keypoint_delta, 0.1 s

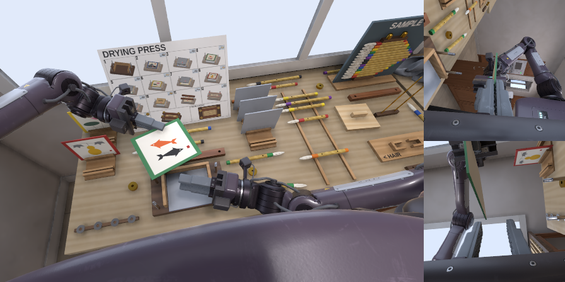R -65 477 168, -98 -7 16, -7 100 -3, 35. L -136 445 307, 95 15 -28, 14 -99 -5, 2. Base. Head -12 59. Camera 1456, 0 86 51, 100 0 0

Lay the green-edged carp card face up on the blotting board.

R492493525503485478497484487 L500500500499504500500495499 B500500500 E501499
